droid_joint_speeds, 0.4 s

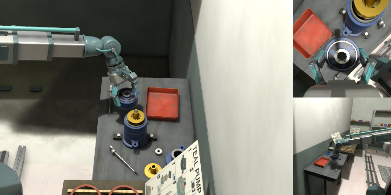R joints -17 77 94 94 -24 -66 -110, 722 113 62, 30 -30 -91, -71 -70 0, 86. Torso joints 706. Base. Camera 745 -977 1252, 3 68 -73, 100 0 4

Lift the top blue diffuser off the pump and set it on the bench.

[-0.06, -0.21, 0.028, 0.028, -0.05, 0.17, 0.16, 0.20, 0.000, 0.000, 0.000, 0.000]
